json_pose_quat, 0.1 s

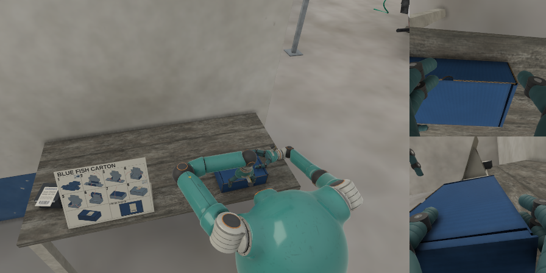R 532 -165 84, 6 100 -1, 99 -6 -13, 98, tips 0 -59 146, 12 57 147, -12 57 147. L 374 -4 137, 15 -2 -99, 8 100 -1, 99, tips 0 59 145, 12 -57 147, -12 -57 146. Base. Camera -324 462 1236, 68 -26 -69, -34 -94 2
{"right": {"position": [0.532, -0.165, 0.084], "rotation": [0.514, -0.547, -0.452, -0.482], "gripper": 0.098, "thumb": [0.000, -0.059, 0.146], "index": [0.012, 0.057, 0.147], "middle": [-0.012, 0.057, 0.147]}, "left": {"position": [0.374, -0.004, 0.137], "rotation": [0.074, 0.042, 0.996, -0.008], "gripper": 0.099, "thumb": [0.000, 0.059, 0.145], "index": [0.012, -0.057, 0.147], "middle": [-0.012, -0.057, 0.146]}, "base": [0.000, 0.000, 0.000]}

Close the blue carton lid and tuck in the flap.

{"right": {"position": [0.538, -0.169, 0.103], "rotation": [0.522, -0.554, -0.441, -0.475], "gripper": 0.100, "thumb": [0.000, -0.059, 0.145], "middle": [-0.012, 0.057, 0.146]}, "left": {"position": [0.374, -0.005, 0.138], "rotation": [0.075, 0.041, 0.996, -0.007], "thumb": [0.000, 0.059, 0.146], "index": [0.012, -0.058, 0.147], "middle": [-0.012, -0.058, 0.146]}}
